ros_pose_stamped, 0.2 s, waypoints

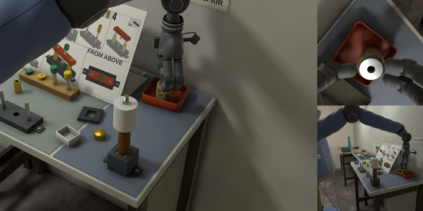R 925 120 74, 1 -1 -100, -23 -97 1, 44, tips 0 -34 159, 15 32 160, -15 33 160. Base. Camera 416 -749 756, 39 69 -61, 90 -43 9
pose: {position: {x: 0.9246, y: 0.1202, z: 0.0744}, orientation: {x: 0.993, y: -0.117, z: 0.003, w: 0.004}}
gripper: {position: 0.0438}
thumb: {thumb_x: 0.0000, thumb_y: -0.0339, thumb_z: 0.1587}
index: {index_x: 0.0152, index_y: 0.0324, index_z: 0.1597}
middle: {middle_x: -0.0152, middle_y: 0.0325, middle_z: 0.1599}
base: {forward: 0.0000, left: 0.0000, turn_left: 0.000}

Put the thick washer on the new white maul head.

pose: {position: {x: 0.9247, y: 0.1201, z: 0.0745}, orientation: {x: 0.993, y: -0.117, z: 0.003, w: 0.004}}
gripper: {position: 0.0338}
thumb: {thumb_x: 0.0000, thumb_y: -0.0279, thumb_z: 0.1587}
index: {index_x: 0.0152, index_y: 0.0274, index_z: 0.1597}
middle: {middle_x: -0.0152, middle_y: 0.0275, middle_z: 0.1599}
